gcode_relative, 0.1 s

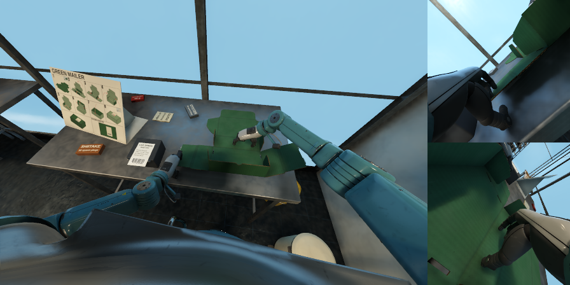R 554 -51 17, 17 2 -98, -7 100 1, 52, tips 16 1 124, 15 91 126, 6 44 74. L 381 225 14, 42 -1 -91, -91 2 -42, 29, tips 16 -17 107, 16 -78 108, 6 -44 74. Base. Head 11 53. Camera 108 15 596, 59 11 -80, 19 -98 0

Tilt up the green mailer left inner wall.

T1 G91 G1 X0.0 Y0.0 Z0.0 A0.0 B0.0 C0.0 S48.9
T1 M100 (thumb) -0.1 1.2 -0.3
T2 G91 G1 X8.6 Y1.3 Z0.7 A0.0 B0.0 C0.0 S29.5
